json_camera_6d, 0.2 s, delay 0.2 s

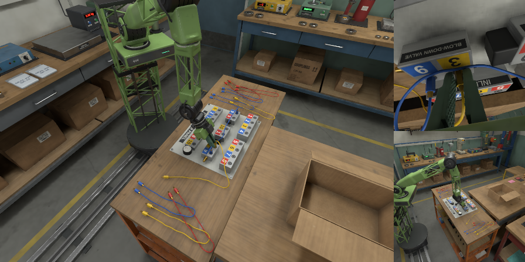R 91 77 1072, 49 76 42, 48 -64 60, 13. Base. Camera 883, 0 -68 -73
{"arm": {"position": [0.091, 0.077, 1.072], "rotation": [-0.730, 0.096, 0.677, 0.476, -0.638, 0.605], "gripper": 0.013}, "base": [0.000, 0.000, 0.000]}

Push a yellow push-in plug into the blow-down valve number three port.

{"arm": {"position": [0.091, 0.077, 1.072], "rotation": [-0.730, 0.097, 0.677, 0.476, -0.638, 0.605], "gripper": 0.026}, "base": [0.000, 0.000, 0.000]}
